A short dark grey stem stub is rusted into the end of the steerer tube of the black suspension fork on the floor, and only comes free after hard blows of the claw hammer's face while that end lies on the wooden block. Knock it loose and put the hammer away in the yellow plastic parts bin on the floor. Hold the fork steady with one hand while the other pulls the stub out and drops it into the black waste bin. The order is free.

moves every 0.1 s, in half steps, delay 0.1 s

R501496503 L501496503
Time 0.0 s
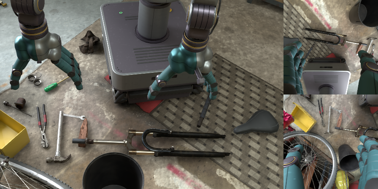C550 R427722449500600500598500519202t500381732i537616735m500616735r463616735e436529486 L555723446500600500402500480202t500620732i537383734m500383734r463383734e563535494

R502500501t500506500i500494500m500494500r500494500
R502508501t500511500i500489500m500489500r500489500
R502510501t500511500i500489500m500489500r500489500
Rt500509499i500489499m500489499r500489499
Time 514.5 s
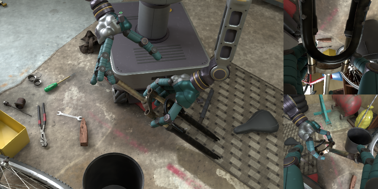C550 R509725477553554435421504439202t500381732i537664706m500614736r463671700e391629604 L534775462434575496504499400111t500575732i537439734m500436734r463426734e593603498

R476492501m500530484r500506492
Rm500531484r500506491
Rr500506491
Rm500532483r500507491
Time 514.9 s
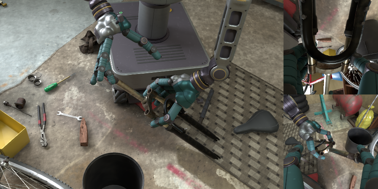C550 R509724477554555436421505438202t500380732i537664706m500614736r463671699e390628603 L534775462434575497504499400111t500575732i537439734m500436734r463426734e593602498

Rm500532483r500507491
Rr500507491
Rm500533482r500507491
Rr500507491
Rr500507491
R475494503500506526500m500533482r500507491
R471494503499504528500m500533482
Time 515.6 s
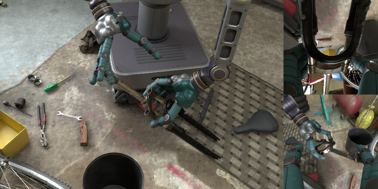C550 R509724477554555436422505438202t500380732i537664706m500615735r463672698e390627602 L534775462434575497504499400111t500575732i537439734m500436734r463426734e593602498

R468492504499504530500
R466492503499504530500m500534481e493492495
R466490503500506530500r500507491e493490495
R464490505m500535481e492488493
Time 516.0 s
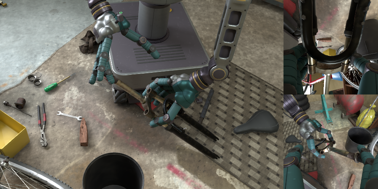C550 R508724478554557438423504437202t500380732i537664706m500614736r463672698e388625600 L533774462434575497504499400111t500575732i537439734m500435734r463426734e593602498

R465486505499506530500e493488497
R472490504m500537480r500505492
R484494502499506523500r500501498
Rm500487507r500496505
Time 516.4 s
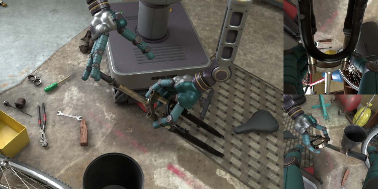C550 R502723478547562437422496438202t500380732i537664706m500647718r463674697e385621599 L538776461435576497504499400111t500575732i537438734m500436734r463428734e593603498

Rm500472516r500495506
Rm500471516r500495505
Rm500482509r500495505
Rm500491504r500498502
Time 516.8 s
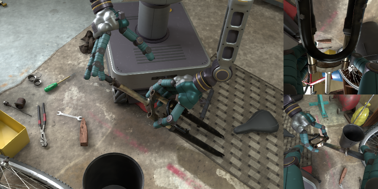C550 R502724478544563436421493439202t500380732i537664706m500623732r463666705e386622599 L538776461435576497504499400111t500575732i537438734m500436734r463428734e594603498

R501496503
Rr500500499
R499494502t500504500m500497500r500499500
R497490501t500509500m500491500
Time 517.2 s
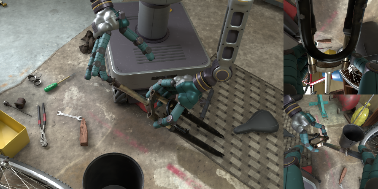C550 R502723478544563436421493439202t500380732i537664706m500617735r463664707e386623599 L538776461435576497504499400111t500575732i537438734m500436734r463428734e594603498

R494484500t500512500m500488500r500501499
R489482500499500497500t500511500m500489500
R490482498t500509500m500489500
R492486499498500495500t500507500m500489500
